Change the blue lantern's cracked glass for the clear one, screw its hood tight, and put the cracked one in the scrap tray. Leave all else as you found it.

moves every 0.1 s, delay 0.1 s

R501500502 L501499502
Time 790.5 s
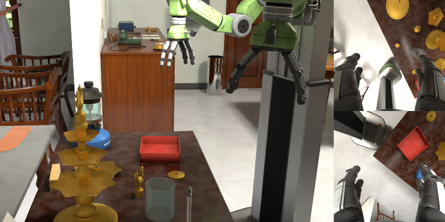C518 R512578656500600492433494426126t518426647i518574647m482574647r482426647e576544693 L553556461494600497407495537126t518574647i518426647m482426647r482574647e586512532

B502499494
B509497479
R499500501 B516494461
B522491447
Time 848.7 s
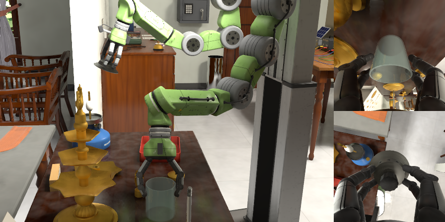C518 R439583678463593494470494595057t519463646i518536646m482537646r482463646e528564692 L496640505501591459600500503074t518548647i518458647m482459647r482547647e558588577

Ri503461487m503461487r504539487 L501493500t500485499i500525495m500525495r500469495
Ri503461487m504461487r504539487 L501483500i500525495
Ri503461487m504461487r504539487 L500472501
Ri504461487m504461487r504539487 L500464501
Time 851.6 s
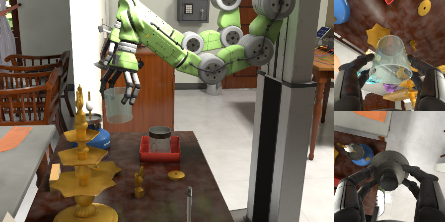C518 R439583678463593494470494595057t519463646i518536646m482537646r482463646e528564692 L458588572479595477574500432071t518546647i518459647m482460647r482546647e535568596

Ri504461487m504461487r504539487 L473482551501521502500
Ri504461487m504461487r504539487 L476485546500524503500
Ri504461487m504461487r504539487 L477487545500523503500
Ri504461487m504461487r504539487 L475489548500518503500
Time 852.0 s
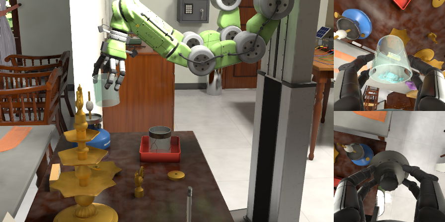C518 R439583678463593494470494595057t519463646i518536646m482537646r482463646e528564692 L448583590473595483553500415071t518546647i518459647m482460647r482546647e530565601

Ri504461487m504461487r504539487 L473491552500514503500
Ri504461487m504461487r504539487 L472494555499512503500
Ri504461487m504461487r504539487 L474497553499512503500
Ri504461487m504461487r504539487 L477498548499513504500
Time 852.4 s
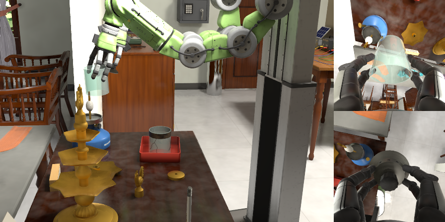C518 R439583678463593494470494595057t519463646i518536646m482537646r482463646e528564692 L435580614467594489531500405071t518546647i518459647m482460647r482546647e522557613

Ri504461487m504461487r504539487 L483499537500512504500
Ri504461487m504461487r504539487 L488499526500509503500
Ri504461487m504461487r504539487 L493499514500506502500
Ri504461487m504461487r504539487 L497499506
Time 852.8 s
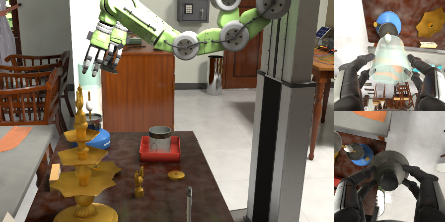C518 R439583679463593494470494595057t519463646i518536646m482537646r482463646e528564692 L428580628463593493517500402071t518546647i518459647m482460647r482546647e520554617

Ri504461487m504461487r504539487
Ri504461487m504461487r504539487
Ri504461487m504461487r504539487
Rt498528492i504461487m504461487r504539487
Ri504461487m504461487r504539487
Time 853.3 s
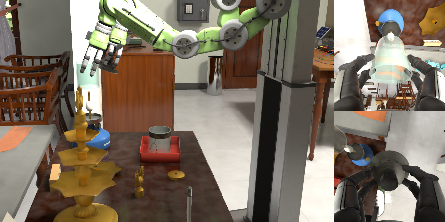C518 R439583678463593494470494595057t519463646i518536646m482537646r482463646e528564692 L427580630462592494515500401071t518546647i518459647m482460647r482546647e520554618

Ri504461486m504461486r504539487
Ri504461486m504461486r504539487
Ri504461487m504461487r504539487 L503498498
Ri504461487m504461487r504539487
Ri504461486m504461486r504539487
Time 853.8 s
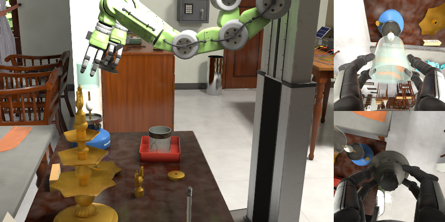C518 R439583679463593494470494595057t518463646i518536646m482537646r482463646e528564692 L427580630462592494515500401071t518546647i518459647m482460647r482546647e520554618

Ri504461486m504461486r504539487
Ri504461487m504461487r504539487
Ri504461487m504461487r504539487 L502500499
Ri504461486m504461486r504539487 L503509499500500502500
Ri504461486m504461486r504539487 L503521499500500503500
Ri504461486m504461486r504539487 L504532499500500504500
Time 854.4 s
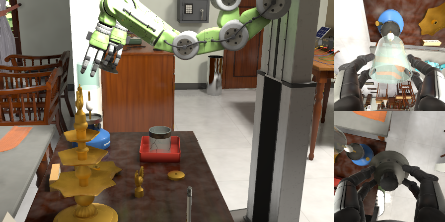C518 R439583679463593494470494595057t518463646i518536646m482537646r482463646e528564692 L427581630461592494515500401071t518546647i518459647m482460647r482546647e520555618

Rt500528492i504461487m504461487r504539487 L503537499500500505500
Ri504461487m504461487r504539487 L504541499499500506500
Ri504461487m504461487r504539487 L504539500499500506500
Ri504461486m504461486r504539487 L504533500500500505500
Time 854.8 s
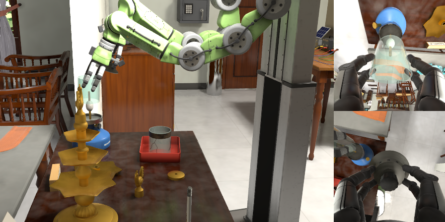C518 R439583678463593494470494595057t519463646i518536646m482537646r482463646e528564692 L427596630455589494515500401071t518546647i518459647m482460647r482546647e527566617

Ri504461486m504461486r504539487 L503525499500500504500
Ri504461487m504461487r504539487 L502516499
Ri504461487m504461487r504539487 L502512499
Ri504461487m504461487r504539487 L502507499
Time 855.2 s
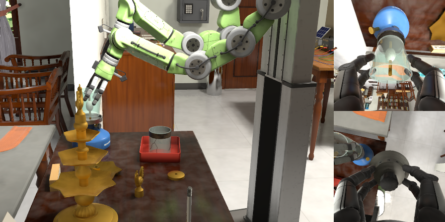C518 R439583679463593494470494595057t519463646i518536646m482537646r482463646e528564692 L428608630451587493515501401071t518546647i518459647m482460647r482546647e532573616

Ri504461486m504461486r504539487 L503506499
Ri504461486m504461486r504539487 L504503500
Ri504461487m504461487r504539487 L505501500
Ri504461487m504461487r504539487 L504501500500500498500
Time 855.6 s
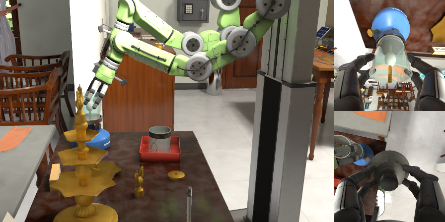C518 R439583679463593494470494595057t519463646i518536646m482537646r482463646e528564692 L428611630451587493515501401071t518546647i518459647m482460647r482546647e533573616

Ri504461487m504461487r504539487 L501502499501500495500
Ri504461486m504461486r504539487 L496502499501500492500
Ri504461486m504461486r504539487 L495503498501500491500
Ri504461487m504461487r504539487 L497502498501500494500
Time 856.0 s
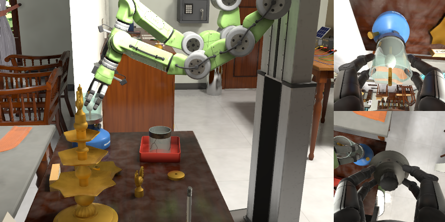C518 R439583678463593494470494595057t519463646i518536646m482537646r482463646e528564692 L428612630456590494515500401071t518546647i518459647m482460647r482546647e530570616

Ri504461487m504461487r504539487
Ri504461487m504461487r504539487
Ri504461486m504461486r504539487
Ri504461486m504461486r504539487 Lt500489499i501520497m501519497r501476497
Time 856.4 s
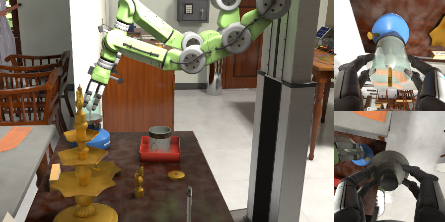C518 R439583679463593494470494595057t519463646i518536646m482537646r482463646e528564692 L427613630461592494515500401071t518546647i518459647m482460647r482546647e526567616

Ri504461487m504461487r504539487 Lt500496500i500508500m500507500r500491500
Ri504461487m504461487r504539487 Lt500501500i500499500m500499500r500501500
Ri504461487m504461487r504539487 Lt500501500i500499500m500499500r500501500
Ri504461486m504461486r504539487 Lt500502500i500498500m500499500r500501500
Ri504461486m504461486r504539487 Lt500502500i500498500m500498500r500502500
Ri504461487m504461487r504539487 Lt500505500i500494500m500494500r500505500
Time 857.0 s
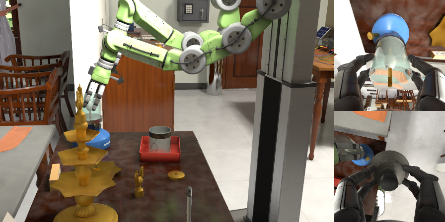C518 R439583679463593494470494595057t519463646i518536646m482537646r482463646e528564692 L427613630461592494515500401076t518549647i518457647m482457647r482548647e526567616

Ri504461487m504461487r504539487 Lt500510500i500486500m500485500r500511500
Ri504461487m504461487r504539487 Lt500510500i500485500m500485500r500510500
Ri504461486m504461486r504539487 Lt500506500i500490500
Ri504461486m504461486r504539487 L502499500r500502500
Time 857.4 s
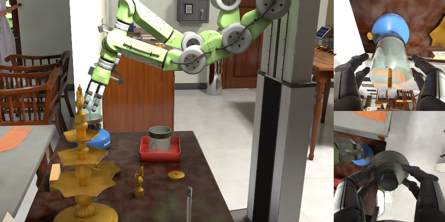C518 R439583679463593494470494595057t519463646i518536646m482537646r482463646e528564692 L427613630461592494515500401100t518559647i518443647m482443647r482558647e526567616

Ri504461487m504461487r504539487
Ri504461487m504461487r504539487
Ri504461486m504461487r504539487 L501499499
Ri504461486m504461486r504539487
Ri504461486m504461486r504539487 L501501499499500503500
R501498498i504461487m504461487r504539487 L502503499499499507500
